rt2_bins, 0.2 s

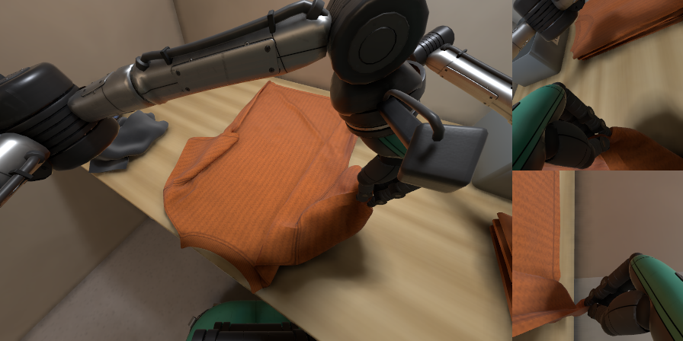R 770 -382 75, 32 -50 -81, 91 39 12, 0, tips 14 45 123, 22 52 126, 5 45 124, -13 47 121, -27 49 109. L 346 -173 117, 1 3 -100, 10 99 3, 0, tips 15 -40 124, 22 -52 126, 2 -49 126, -12 -47 122, -27 -49 109. Base. Head 0 34. Camera 213 0 347, 62 0 -78, 0 -100 0

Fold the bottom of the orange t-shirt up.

0 122 119 127 128 128 130 255 128 128 128 128 127 128 128 128 128 128 128 128 128 128 128 121 117 126 128 128 128 255 128 128 128 128 128 128 128 128 128 128 128 128 128 128 128 128 128 128 128 128
